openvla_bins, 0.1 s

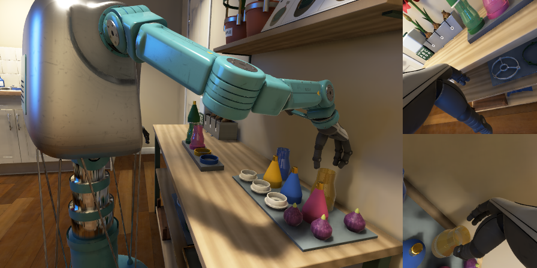R 369 85 663, -5 97 24, 94 -3 33, 62, tips 15 8 125, 21 85 126, 4 85 125. L -340 48 1207, -5 97 24, -77 11 -63, 96, tips 15 12 123, 21 -106 124, 4 -106 125. Base. Camera 368, 5 -97 -24

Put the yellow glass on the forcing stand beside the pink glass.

128 130 128 128 128 128 165 128 128 128 128 128 128 128 128 128 128 128 128 128 128 128 255 128 128 128 128 128 128 128 128 128 128 128 128
